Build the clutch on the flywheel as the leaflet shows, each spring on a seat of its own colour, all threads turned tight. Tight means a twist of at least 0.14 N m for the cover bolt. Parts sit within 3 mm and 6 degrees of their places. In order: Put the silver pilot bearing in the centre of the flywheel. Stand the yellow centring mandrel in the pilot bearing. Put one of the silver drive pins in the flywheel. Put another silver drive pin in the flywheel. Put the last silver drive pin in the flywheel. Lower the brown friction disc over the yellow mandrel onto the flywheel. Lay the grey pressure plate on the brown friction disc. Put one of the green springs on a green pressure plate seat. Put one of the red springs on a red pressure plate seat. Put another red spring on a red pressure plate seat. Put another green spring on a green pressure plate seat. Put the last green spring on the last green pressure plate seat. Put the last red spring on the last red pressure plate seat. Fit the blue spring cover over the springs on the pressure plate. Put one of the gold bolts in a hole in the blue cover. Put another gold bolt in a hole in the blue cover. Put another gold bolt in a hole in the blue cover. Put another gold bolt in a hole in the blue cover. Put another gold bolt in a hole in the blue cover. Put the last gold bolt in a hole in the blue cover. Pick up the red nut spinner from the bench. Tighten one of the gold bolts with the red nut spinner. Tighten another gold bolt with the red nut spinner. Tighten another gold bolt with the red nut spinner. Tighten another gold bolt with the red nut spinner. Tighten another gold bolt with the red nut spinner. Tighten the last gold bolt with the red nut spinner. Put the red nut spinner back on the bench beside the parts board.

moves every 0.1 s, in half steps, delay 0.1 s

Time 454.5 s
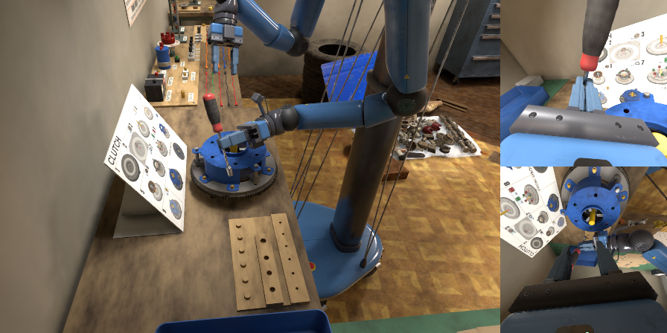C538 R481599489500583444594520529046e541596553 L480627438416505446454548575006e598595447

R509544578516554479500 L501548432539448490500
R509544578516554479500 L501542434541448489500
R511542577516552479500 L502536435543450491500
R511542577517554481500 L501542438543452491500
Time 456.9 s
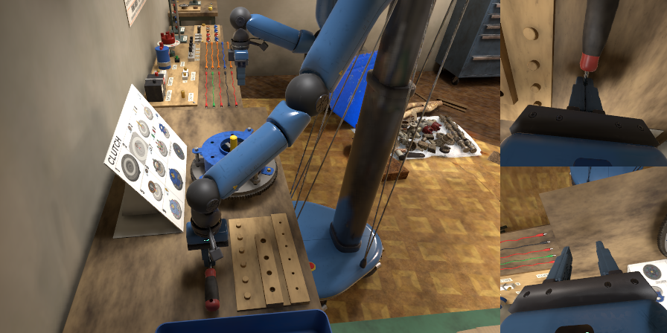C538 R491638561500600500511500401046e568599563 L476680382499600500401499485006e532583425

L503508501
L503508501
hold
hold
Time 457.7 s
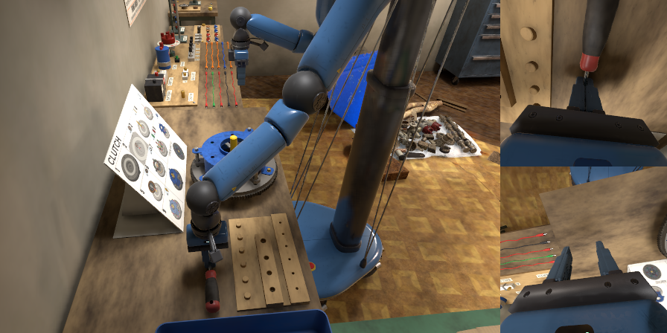C538 R491638561500600500511500401046e568599563 L476682382500600500401500485006e530581423

hold
hold
hold
L499500498500500500524
hold
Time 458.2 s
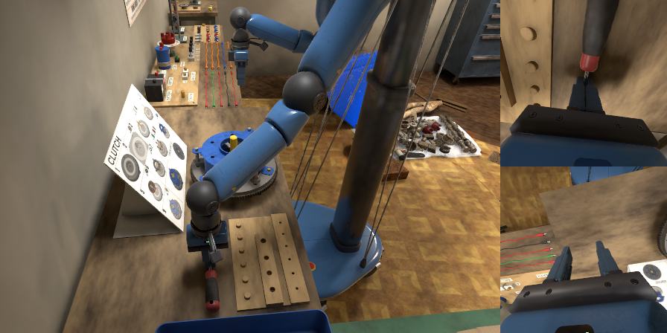C538 R491638561500600500511500401046e568599563 L476682382500600500401500485006e530582423

hold
hold
L500500500
hold
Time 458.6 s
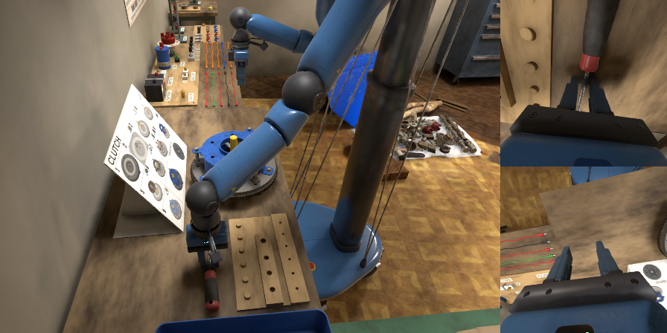C538 R491638561500600500511500401046e568599563 L476682382500600500401500485030e530582423

L501498502
L501484502
L501464502
L500442500
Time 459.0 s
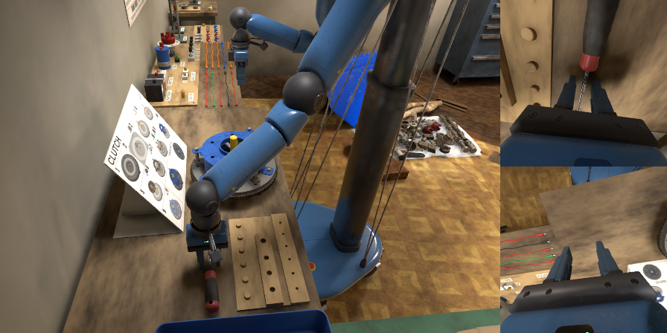C538 R491638561500600500511500401046e568599563 L476681382500600500401500485030e531583424

L503428501
L503422501
L503422501
L500434500500500500500
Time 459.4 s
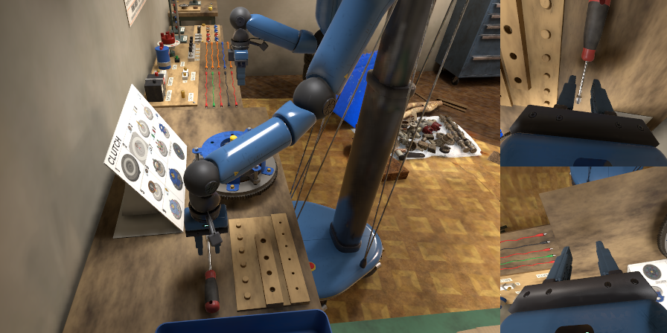C538 R491638561500600500511500401046e568599563 L476666382500600500401500485030e538588429

L500450500
L500472500
hold
L499498498
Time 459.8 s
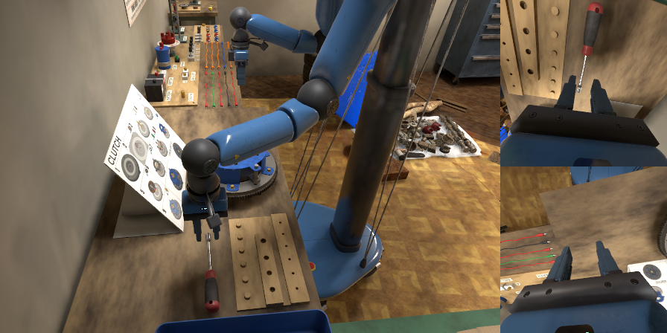C538 R491638561500600500511500401046e568599563 L476655382500600500401500485030e540589431

hold
L500498500
hold
hold
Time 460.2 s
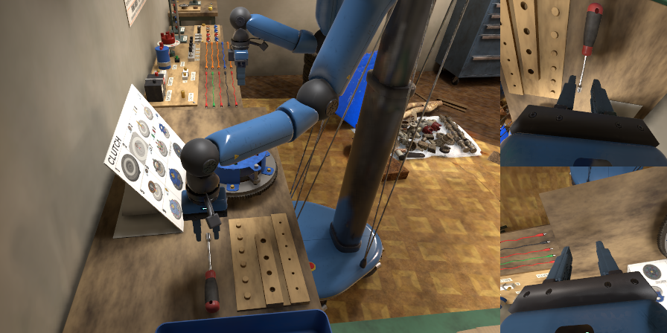C538 R491638561500600500511500401046e568599563 L476655382500600500401500485030e540589430

hold
hold
hold
hold
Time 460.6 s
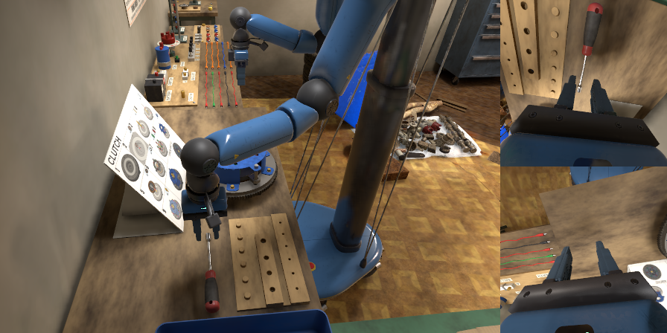C538 R491638561500600500511500401046e568599563 L476655382500600500401500485030e540589430

hold
hold
hold
hold
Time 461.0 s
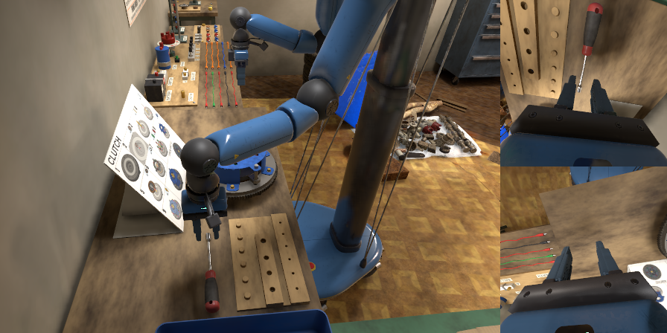C538 R491638561500600500511500401046e568599563 L476655382500600500401500485030e540589430

done
